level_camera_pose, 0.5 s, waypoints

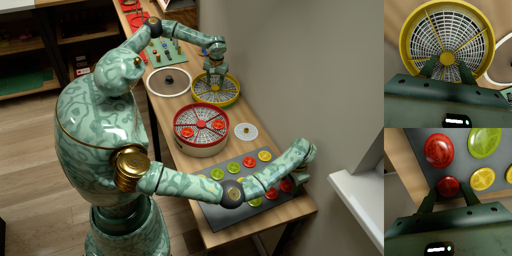R 370 1070 665, 1 100 1, -40 0 92, 61. L 110 1025 1207, 0 100 -1, -88 1 47, 54. Base. Camera 1107, 0 75 67, 100 0 0
R592768416501600501460500592061 L527756552500600499412501547054 B500500500

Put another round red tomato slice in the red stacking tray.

R592770417
